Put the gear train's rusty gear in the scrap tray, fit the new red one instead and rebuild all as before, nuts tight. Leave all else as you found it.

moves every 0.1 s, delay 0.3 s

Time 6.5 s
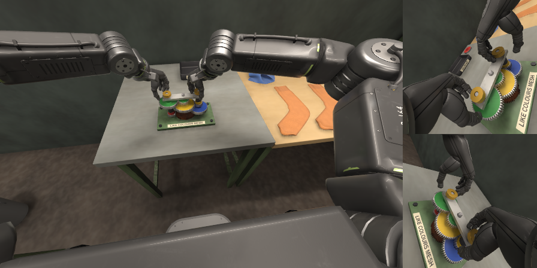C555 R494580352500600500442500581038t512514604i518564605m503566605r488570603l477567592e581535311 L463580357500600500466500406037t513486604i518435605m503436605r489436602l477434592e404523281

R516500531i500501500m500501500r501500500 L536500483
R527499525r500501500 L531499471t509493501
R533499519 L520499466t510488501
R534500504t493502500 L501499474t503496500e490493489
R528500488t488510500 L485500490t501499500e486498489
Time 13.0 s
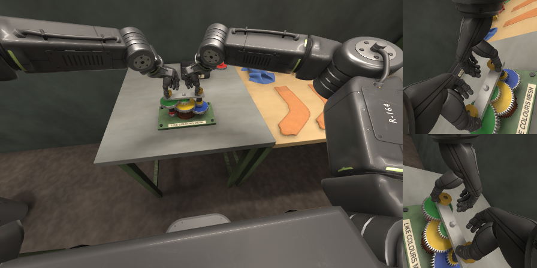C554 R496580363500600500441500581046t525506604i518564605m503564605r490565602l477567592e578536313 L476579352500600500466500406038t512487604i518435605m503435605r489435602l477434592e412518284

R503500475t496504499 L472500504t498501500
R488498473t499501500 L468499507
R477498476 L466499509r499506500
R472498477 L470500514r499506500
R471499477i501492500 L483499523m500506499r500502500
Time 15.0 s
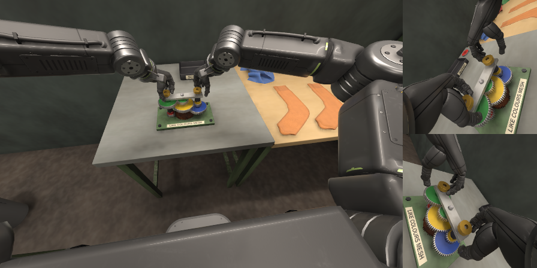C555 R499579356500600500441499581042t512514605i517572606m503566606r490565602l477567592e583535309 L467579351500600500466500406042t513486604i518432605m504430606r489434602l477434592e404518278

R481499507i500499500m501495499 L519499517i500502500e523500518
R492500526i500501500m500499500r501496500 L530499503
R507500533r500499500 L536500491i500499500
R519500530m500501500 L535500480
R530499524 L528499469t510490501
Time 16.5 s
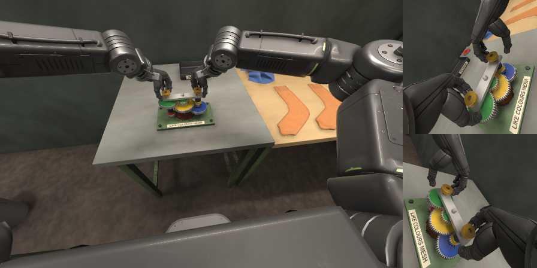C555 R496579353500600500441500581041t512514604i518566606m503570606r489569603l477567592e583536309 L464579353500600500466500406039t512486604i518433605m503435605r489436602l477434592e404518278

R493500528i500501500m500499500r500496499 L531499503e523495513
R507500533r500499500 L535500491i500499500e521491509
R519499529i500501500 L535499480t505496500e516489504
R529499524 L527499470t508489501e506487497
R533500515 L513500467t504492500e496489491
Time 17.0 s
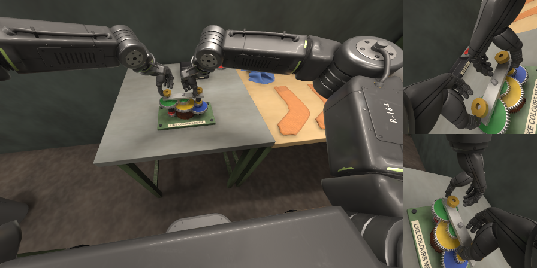C554 R492579360500600500441500581038t513514604i518564605m503564605r489565602l477567592e577536313 L472579357500600500466500406046t509495604i518436605m503436605r489435602l477434592e411518284

R532500498t492507500 L494500478t501498500e488495489
R520501482t494511499 L480501493
R503499473t498504500 L472499503t499501500
R489498478t499501500e497494500 L473499508t499501500
R482498492 L484499513r500506499
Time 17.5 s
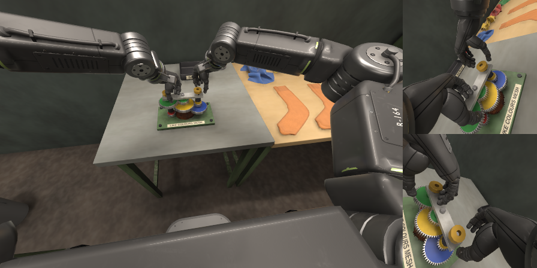C555 R502579360500600500441500581038t512514604i518565605m503564605r489565602l477567592e584537309 L473579349500600500466500406037t514485604i518435605m503436605r490430603l477434592e409515280

R482498502t501504500i501500500m500496500r500495500l500497500 L494499515t499496500i500504500m499501499r500499500l500503500
R489499505t501509500m500490500r500490500l500491500 Lt500490500i499500500r500495500l500509500
Rt500511500m500488500r500488500l500489500 L502500505t500488500i500499500m500498500l500511500
Rt500502500i500497500m500501500r500498500l500497500 Lt500499500i500501500m500502500r500501500l500502500
Rt501508498i499493500m500503499 Lt501496499i500505500m500504500r500501500
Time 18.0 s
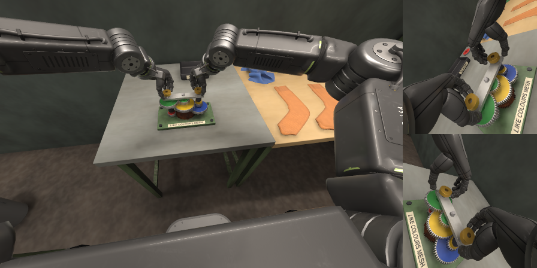C554 R497579358500600500441500581034t513518604i518568605m503560605r489560602l477563592e582536311 L468579354500600500466500406035t513482604i518437605m503432605r489432602l477437592e408517281

Rt501512497i499491499m500501498 Lt501491497i500508499m500505499r500502500
Rt501513497i500493499r500502500 Lt501487496i500508498m500505499r500502500
Ri500496499 Li500505499
R500499501t501516496i500495499m500496499 L500499501t501486497i500506499m500504500r500502500l500502500
R500489501r500497500l500497500 L500489501i500507499r500502500
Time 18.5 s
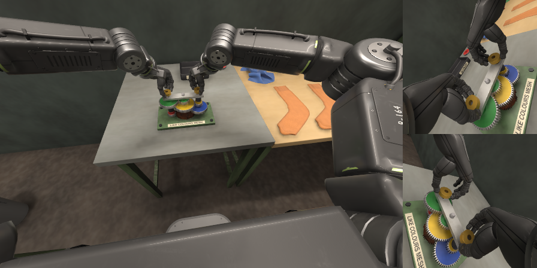C554 R497579359500600500441500581028t513519604i517560605m503559605r489558602l477560592e581536311 L468579355500600500466500406028t513480604i518441605m503437604r489432602l477439592e407518282

R501477499 L500477499r500502500
R508479488500502500500t500515496 L495478486500498500500r500502500e493488487
R518491474500504500500t500515496m500495499 L489491469500497500500t501485496i499508498m500502499r500502500l500501500e484487479
R527512461500505500500t500513497i500494499r500499500 L484512455500495500500t501491498i499508499m500503500l500502500
R532527455500505500500t500512497i500493499 L482528448500494500500t501490498r500502500
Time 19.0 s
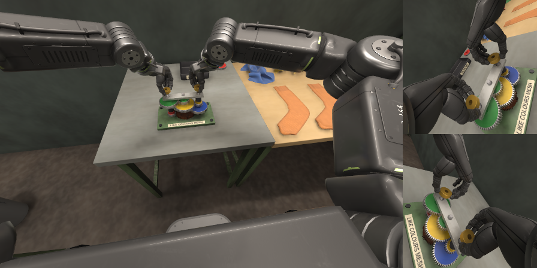C555 R498574357500600500442500581026t514522604i518560605m503560605r489556602l477557592e582534309 L467574352500600500467500406026t513478604i518440605m503439605r489435602l477441592e407516279

R533539453500506500500m501493498 L481538446500494500500t501489497i500510498m501503499e469518480
R533544454500506500500 L481543447500494500500t502487497m501504499r500502500e467527482
R532546454499506500500 L481546448499494500500r500502500e466535483
R531547455499506499500 L482547449499494500500t502486496m500503499r500502499e469540484
R525548463499506499500 L486548458499494500500r500502499
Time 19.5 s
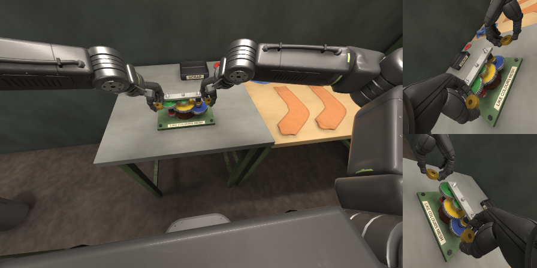C554 R510585341500600501448499586026t513522604i518560605m503560605r489555602l477557592e597539303 L460585334500600501474500403025t513478604i518441606m504439605r489437602l477443592e395518269

R517548474500505500500e511522492 L490548471500495500500
R509542486 L495541484500496500500e494531505
R504533493499502500500t500510498i499494499m500494499 L498532492t501489497i499509498e497529506
R502520497t500504499i500498499m500497499 L499520497t500495499i499504499m500501500e497522503
R501509498t500499500i500501500m500501500 L500510498t500501500i500499500m500499500
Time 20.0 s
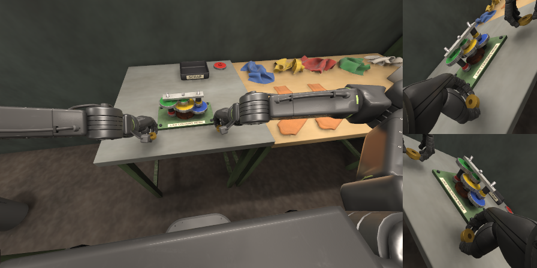C554 R520605328500600501455499589026t513522604i518560605m503560605r489555602l477557592e605548297 L455605318500600500482500402025t513478604i518440606m503439605r489440601l477443592e386534266

R500503498r500501500l500501500 Lt500501500r500498500l500499500
R500500499t500499500i500502500m500502500r500503500l500503500 L500500499t500501500i500498500m500498500r500497500l500497500
R500492500t500498500i500503500m500503500r500504500l500504500 L500492500t500502500i500498500m500497500r500496500l500496500
R500482500t500495500i500505500m500505500r500506500l500506500 L500482500t500505500i500496500m500495500r500495500l500494500
R500474499t500492500i500506500m500506500r500511500l500510500 L500474499t500509500i500494500m500494500r500494500l500490500
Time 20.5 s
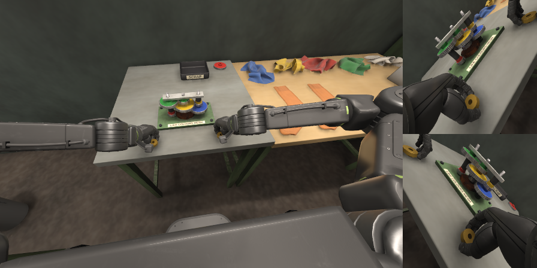C554 R520610327500600500456500590029t513520604i518561605m503562605r489556602l477558592e605551298 L455610317500600500483500401029t513480604i518439606m503438605r489438601l477442592e385539267

R500472498i500504500m500504500 L500471498m500496500r500496501
R500478499 L500478498t500505500m500499500
Rt499498500
R500495499 Li499500500
hold
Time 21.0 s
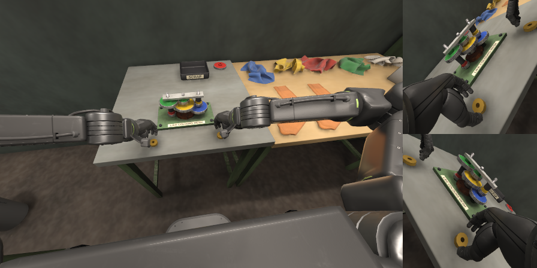C554 R520602327500600500456500590043t513512604i518567605m503568605r489568602l477569592e606547297 L455601317500600500483500401044t513488604i518432606m503432605r489432602l477431592e384535264

R500499499
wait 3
R499500499 L500499499
hold
R499499499
hold
hold
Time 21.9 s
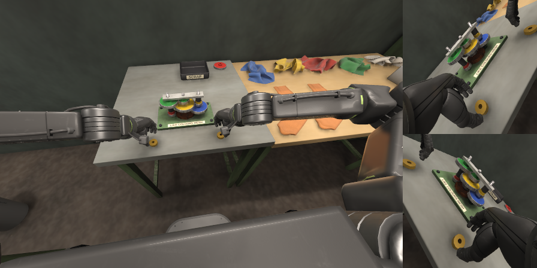C554 R520601327500600500456500590044t512511604i518567605m503568605r489568602l477570592e606546297 L455600317500600500483500401044t513489604i517432606m503432605r489432602l477431592e384534264

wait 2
Lt500504501i499495501m500507498r500503499
Lt500511501i498488501m500519488r501518492l501510499
Lt500517500i496482499m501527472r501531477l504529489
Lt500517498i496484497m502523462r502530463l506536471
Lm501512474r501516462l504525460
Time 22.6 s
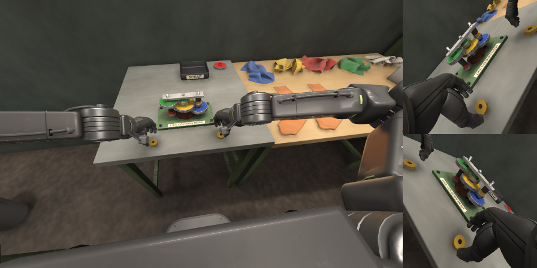C554 R520600327500600500456500590044t512511604i518567605m503568605r489568602l477570592e605546297 L455600317500600500483500401047t513493605i516427607m503441602r490437600l477433592e384534264

Lr501505479l501508470
Lm500501495r500500491l500500488
Lr500499497l501500498
R499494499t500499500i500501500m500501500r500501500l500501500 L500496499500499499500t500496501i500504501r500500497l500500498
R498481500500503501500 L499487500499496497500t500492500i500509499
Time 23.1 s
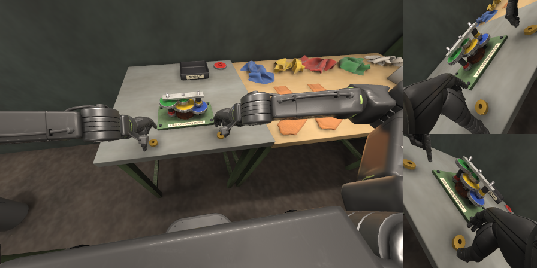C554 R520600327500600500456500590044t512511604i518567605m503568605r489568602l477570592e605546297 L455600317500600500483500401060t512510603i513411604m505464565r491467558l482468553e384534264

R493466505500506501500e493481505 L496478503499493495500t500489496i500512494m500500499
R484454512500509502500e482469511 L491471509499489492500t500487490i500511490
R473451521499511502500e468457517 L484471517500486490500t500488487i500510487
R461458531499512502500e455454522 L476476526500485488500t501490490i501510492e493498485
R453468537499511502500e445455522 L469483533500484488500t500498499i500501500e493502488
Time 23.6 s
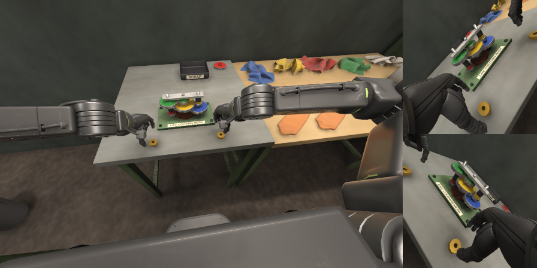C554 R516589330498600500463500593046t512510604i518568605m503569605r489569602l476571592e603541298 L453593319507600499492500400038t513495598i513427598m505464563r492467556l482467550e383533261

R449476542500511503500e440465522 L464489538501484488500t500496499i500503499m500500499r500500499l501500499e494505491
R447481543500511503500e438478521 L464493539501484489500t500499499m501500500r500499500l501500500e496507495
R447484544501511503500e437489520 L468495535502486490500t500497497i500502497e498506498
R450492540501509503500 L475496527502489492500i500503499r500500501
R461507532501507502500 L485498516t500498499
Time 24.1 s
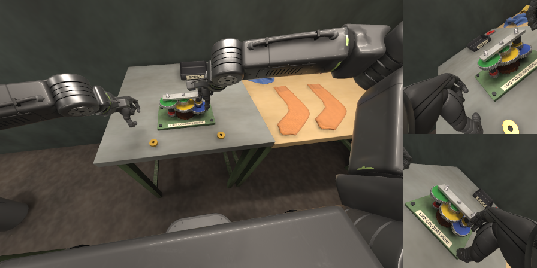C554 R499578344495600498477501597046t512510604i518568605m503569605r489569602l476571592e581524307 L442587333522597502513499401027t513488592i513434592m505464562r492466555l482467550e381534256

R474521521501505502500 Lt500495499i501506499m500500498r500500499l500500498
R487526511 Lt500499500i500501500m499500500r500500499l500500499
R496523504t500505500i500495500m500495500r500495500l500497500 Lt500496499i500504499m499500499
R500515501t500511500i500490500m500490500r500490500l500491500 Lt500501501i499498501m500500501r500500501l500500501
Rt500512500i500488500m500488500r500488500l500490500 Li500498501
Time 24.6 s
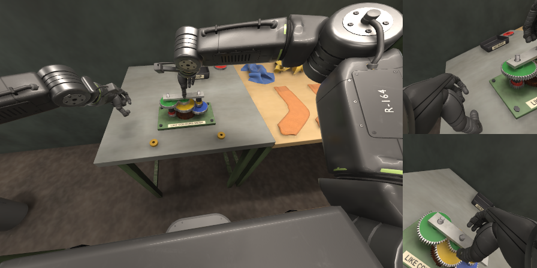C554 R483581357493600498487501599046t512510604i518568605m503569605r489569602l476571592e563527313 L435587340529596506522500403020t513484590i514438591m506464561r492466555l482467549e380535255

Rt500511500i500489500m500488500r500488500l500490499
R501501499t500501499i500502500m500501499r500496500l500495500 Lt500501500i500499500
Rt501506498i500502499m501503499
Rt502514496i499498498m501501498 L501499500
Rt502518495i499493498m500497499r500499499
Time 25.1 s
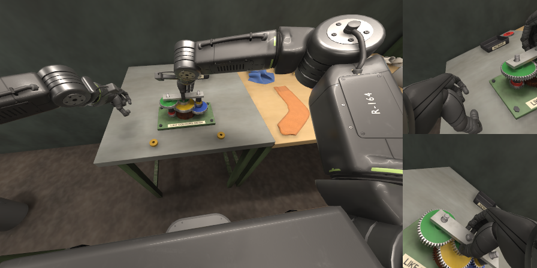C554 R483585357492600499487500599026t512518605i518556605m503556606r489556603l476558592e562529314 L435587340529596506522500403022t513485591i514436592m506464562r492466556l482467550e380535256

hold
Rt502518495i500493499m500496499r501496499l501498500
Rr501497499
hold
Rm500497500 L502499500
hold
Rt502519495
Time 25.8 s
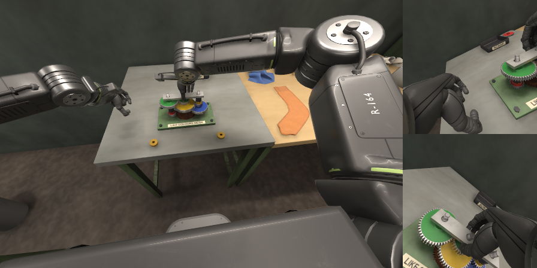C554 R483585357492600499487500599024t512520604i517556604m504557604r490557602l477557592e562529314 L435586340529596506522500403022t513485591i514436592m506464562r492466556l482467550e380535256

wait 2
R501490500l500499500
R501481500
R501473500m500497499r500498500l500498499e499485495
R501470499e499485495 L501497499
R503476491e503485494 L504488500
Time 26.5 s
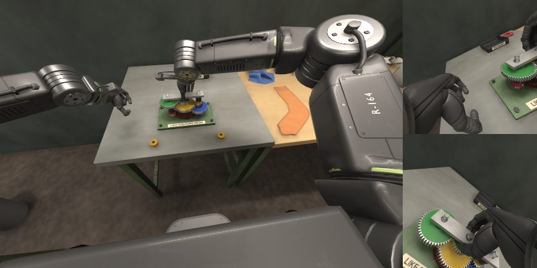C554 R483583357492600499487500599024t512520604i517556604m503556605r490557602l477556592e562528314 L436586340529596506522500403022t513485591i514436592m506464562r492466556l482467550e380535256

R506485480500499500500i500493498r500497499l500499500e508485493 L510478502
R511506466t500516495i500491497m500496498e513485492 L525474507
R515525456500498500500e516493494 L541476512
R517539450500497500500e516502498 L553482517
R517545448499497500500e514510501 L559488519
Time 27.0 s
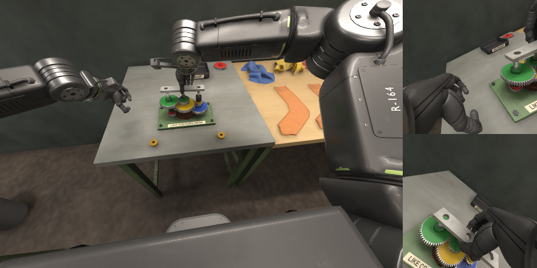C554 R485576350492600499486499599023t514521604i518557605m503557605r490557602l477555592e565521311 L440580342529596506522500403022t513485591i514436592m506464562r492466556l482467550e382532258

R515548450499497500500e509515504 L561491520500501500500
R514552454 L561492520
R510553465499498500500 L561491519501501500500
R507551477 L559494519e547492536
R504541488 L552508517e543499532
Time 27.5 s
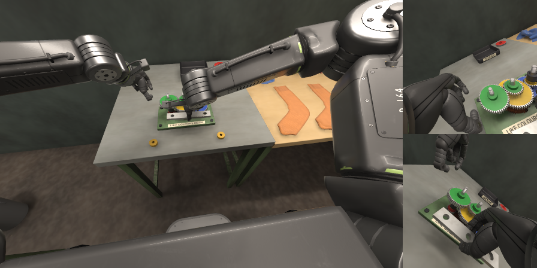C554 R490594331492600499483499599023t514521604i518557604m503557604r490556602l477555592e570525311 L462575350528596505522499402022t513485591i514436592m506464562r492466556l482467550e397524275

R502530494t499513497i500493499r500499500 L542523513e536507527
R501518497t500504499i500498500m500499500 L526533508e522515520
Rt500499500i500501500m500501500r500501500l500501500 L512536503e511519514
Rt500499500r500501500l500502500 L503531500e503516508
R499502499t500498500i500502500m500503501r500502500l500503500 L500525499t500498500i500503500e501513505
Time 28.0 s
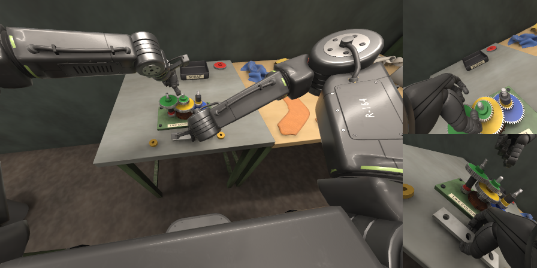C554 R492611326492600499482500598024t514521604i518558605m503557604r490557602l477555592e568535314 L483582357528596506521500402022t513485591i514436592m506464562r492466556l482467550e413524288

R500494499t500497500i500502500m500503501r500503500l500503500 L499516499t501495500i501505500e501508503
R500484499t500492500i500506500m500507501r500507500l500507500 L500508499
R500475499t500489500i500509500m500512501r500510500l500513500 Li500505500
R500473499t499492500i500507500m500508500e504482494 Li500505500
R500481500 Lt500498500
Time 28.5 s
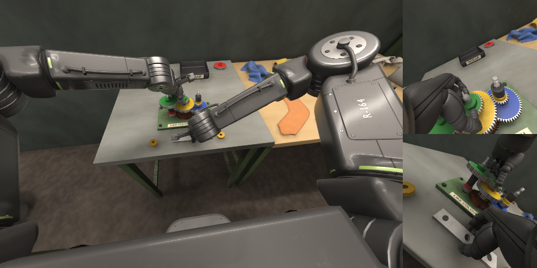C554 R492609326492600498482500598031t514517604i518561605m503561605r489561602l477559592e568534314 L483589357528596506521500402017t514482590i514440591m506464562r492466556l482467550e414529290

Lt500497501i501504501
R500496500 Lt499499501i500500501
Lt499497500i500503499m500500499r500500499l500500499
Lt500493498i501507497m500500497r500500497l501500498
Lt500490497i502510495
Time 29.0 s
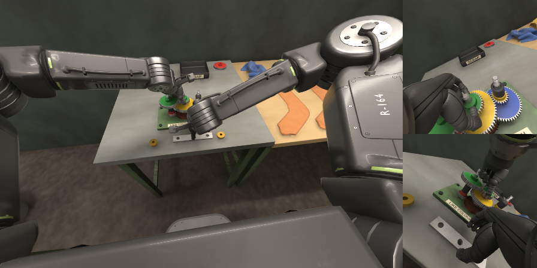C554 R492602326492600498482500598046t513509604i518568605m503569605r489569602l477570592e569529313 L483589357529596506521500402013t515480590i515445591m506464562r492466556l482467550e414529291

Rt500500501i500502501m500499500 Lm500500497l501500498
Rt500496501i499507501m500491498r500495499l500499500 Lt500490497i502512496m500500497r500500498l501500498
Rt500489501i497513501m501478485r500480490l501486499 Lr500500498
Rt500483499i496517499m502472469r502466471l504468487 L500503500i502512495m500500497r500500498l500500498
Rt500484498i496514498m502478466r502472459l505465470 L500503500
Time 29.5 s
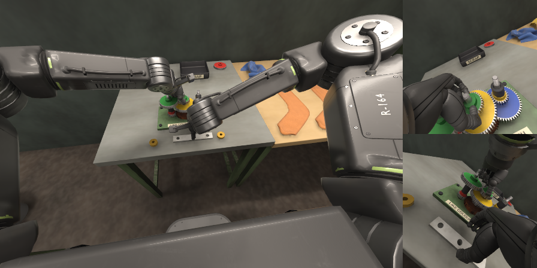C554 R492602326492600498482500598048t513508605i518571606m503566604r489568602l477570592e569529313 L483589357529596506521500402012t515479590i515445591m506464558r492466553l483467548e414529291

Rm501489476r502485467l503478462 Lm500500497r500500498l500500498
Rr501497483l501493472
Rm500499494
Rm500500496r500501496l501500496 Lm500499499r500499498l500499499
hold
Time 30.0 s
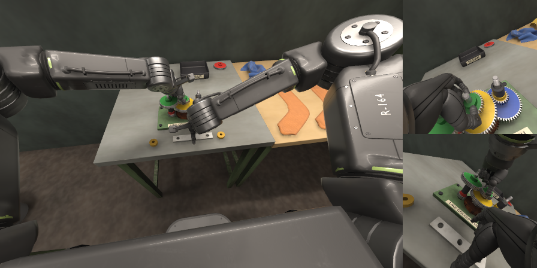C554 R492602326492600498482500598060t513490603i513588604m505536567r492533560l482532555e570529313 L483589357529596506521500402012t515479590i515445591m506464554r492467550l482467545e414529291

Rl500500499
R500494500t500509501i500495501 L500498500t500486495i502514493r500499499l500499499
R501483502500502502500t500512497i500490496 L500489500t500486494i502515492
R502470508500504504500t500515491i500488492 L500474500
R504458517500507506500t500513487i500490489 L499454499t501485493r499499499l500499499
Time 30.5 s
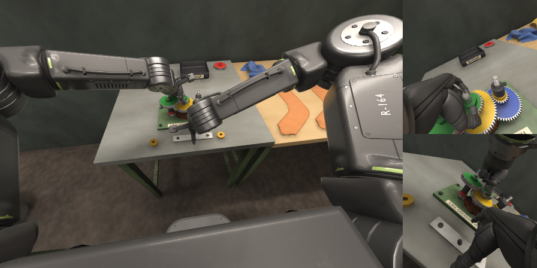C554 R492602326492600498482500598058t513491603i513587605m505536563r492534556l482533550e570529313 L483589357528596506521500402012t515479590i515445592m506463553r492466548l482466544e414529291

R506454528499508508500t500510490i500491489e520484488 L491447497e492476486
R508456539499508508500t500508495i500492495 L474454492e480480479
R509461547500508508500t500503499i500496499m500500499r500500499l500500499 L457470487500499500500e467489473
R509466551500508508500t500502499i500501498r500500499 L443487483500498500500e457500468
R509476552500508508500t500503499i500499498r499500500 L437498481e454508465
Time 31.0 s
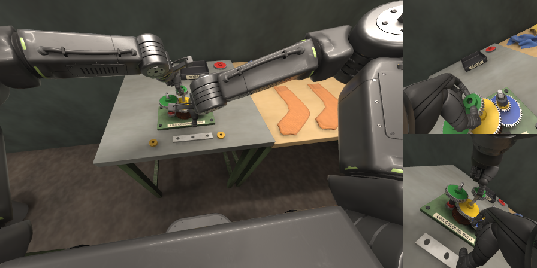C554 R494584337483598498492500600027t513512592i513567593m505536563r492534556l482533550e576523308 L478573356528596506521500402012t515479591i514445592m506463553r491464547l482465542e411522286

R510495550500507508500r500500501 L435504480500498500500e454513462
R509514541501506506500 L435506480500498500500e457515460
R506528527501504504500t501505499i501493499m500500499r500500499 L435507480499498500500e460517458
R503532513t500499500i500499500m500500501r500500499l501500500 L436511480499498500500e464520458
R501529504501501501500t500502499i500497499m500501500 L437516480499497500500e468523458
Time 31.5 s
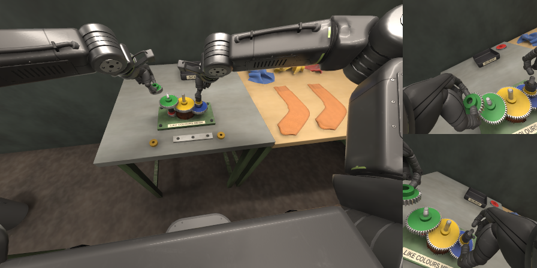C554 R497580357472596500502501600024t513515591i513566591m505536562r492534556l482533550e580525308 L452573348529596508524501403012t515479591i514445592m506463553r491464547l482465542e393524270

R501521500t501506499i501494499m500500498r500500498l501501498 L442526481e474526463
R501513499t500501500i500496501m501500500r500500501l500500501 L451537484500497501500e480526470
Rt501502501i501496501m500500501r500500501l500500501 L463549488500497501500e486525480
Rt500497501i500496501 L476558492e492523491
Ri501495500 L486560495500498500500e496521499
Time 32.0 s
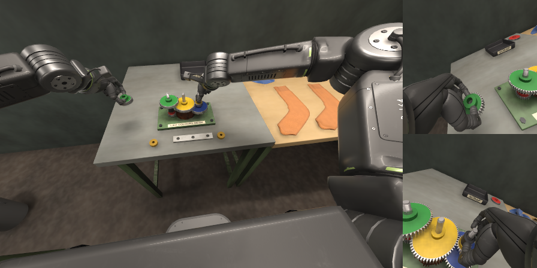C554 R497590360471596501503500600016t514519590i514559591m505536561r492534555l482533549e580531310 L428583341528596508528500404012t515479591i514445592m506463553r491464547l482465542e379534253

Ri500495500 L494557497500498500500e500519507
Ri501495500 L499547498e502516510
Ri501495500 L501534498e503511510
Ri501495500 L501522498t500491496i501509496
Rt500506499i500496498m500500501r500500499l500500499 L501512498t500499500i500501500
